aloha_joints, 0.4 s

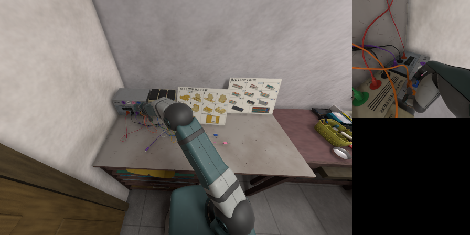R joints -38 52 76 -11 -71, 695 463 142, 83 -7 -55, 5 100 -5, 5, tips 18 32 107, 18 59 109, 6 45 63. Torso joints 625. Base. Camera 19 176 757, 68 3 -74, 4 -100 0
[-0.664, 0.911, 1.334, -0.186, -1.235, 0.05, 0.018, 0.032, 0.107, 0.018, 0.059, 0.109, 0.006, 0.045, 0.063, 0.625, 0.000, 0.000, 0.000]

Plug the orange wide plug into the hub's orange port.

[-0.659, 0.936, 1.238, -0.038, -1.289, 0.00, 0.020, 0.049, 0.097, 0.022, 0.042, 0.098, 0.006, 0.045, 0.063, 0.625, 0.000, 0.000, 0.000]
